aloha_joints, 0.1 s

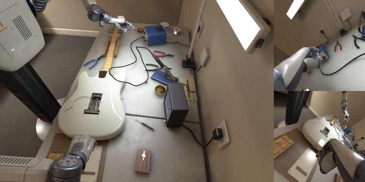R joints 85 49 -99 66 130 -85 -104, 547 -304 109, -3 2 -100, -42 91 3, 0, tips 21 44 80, 17 48 124, 6 43 74, -10 40 66, -22 39 60. L joints 46 99 -77 135 5 -63 105, 429 464 138, 32 20 -93, -79 -48 -37, 0, tips 33 -78 94, 29 -110 121, 5 -40 64, -10 -37 59, -22 -37 54. Torso joints 638. Base. Camera 791 -405 716, -19 58 -79, 95 31 0
[0.804, 1.720, -1.345, 2.359, 0.087, -1.107, 1.836, 0.00, 0.033, -0.078, 0.094, 0.029, -0.110, 0.121, 0.005, -0.040, 0.064, -0.010, -0.037, 0.059, -0.022, -0.037, 0.054, 1.478, 0.857, -1.727, 1.156, 2.276, -1.487, -1.811, 0.00, 0.021, 0.044, 0.080, 0.017, 0.048, 0.124, 0.006, 0.043, 0.074, -0.010, 0.040, 0.066, -0.022, 0.039, 0.060, 0.638, 0.000, 0.000, 0.000]

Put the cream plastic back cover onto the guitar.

[0.802, 1.715, -1.349, 2.354, 0.082, -1.106, 1.839, 0.00, 0.033, -0.078, 0.095, 0.029, -0.111, 0.121, 0.005, -0.040, 0.064, -0.010, -0.037, 0.059, -0.022, -0.037, 0.054, 1.416, 0.884, -1.717, 1.037, 2.281, -1.428, -1.837, 0.00, 0.021, 0.045, 0.080, 0.017, 0.048, 0.124, 0.006, 0.043, 0.074, -0.010, 0.040, 0.066, -0.022, 0.039, 0.060, 0.641, 0.000, 0.000, 0.000]
